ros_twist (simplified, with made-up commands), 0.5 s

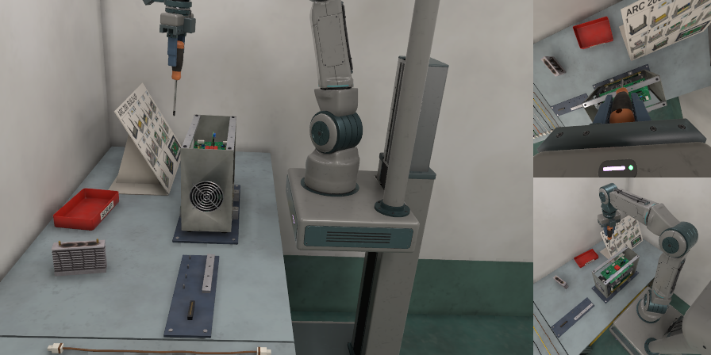R 496 -68 430, 6 -2 -100, -28 -96 0, 33. Base. Camera 320 1250 639, -6 -92 -38, -100 4 6

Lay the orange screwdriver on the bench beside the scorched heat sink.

twist: {linear: {x: 0.075, y: 0.142, z: -0.061}, angular: {x: -0.04, y: -0.23, z: 0.28}}
gripper: {position: 0.023}
cmd_vel: {linear: {x: 0.000, y: 0.000}, angular: {z: 0.000}}
